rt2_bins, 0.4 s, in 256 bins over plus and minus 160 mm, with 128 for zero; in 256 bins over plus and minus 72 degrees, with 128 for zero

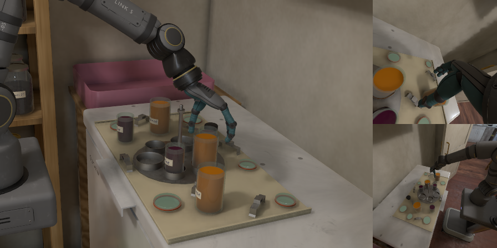R 509 -83 146, 0 0 -100, 72 -69 0, 73, tips 13 -3 104, 18 82 106, 3 82 105. Base. Camera 71 -927 562, 38 84 -39, 92 -39 5

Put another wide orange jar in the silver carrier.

0 111 87 123 127 128 126 22 128 128 128 128 128 128 128 128 128 128 128 128
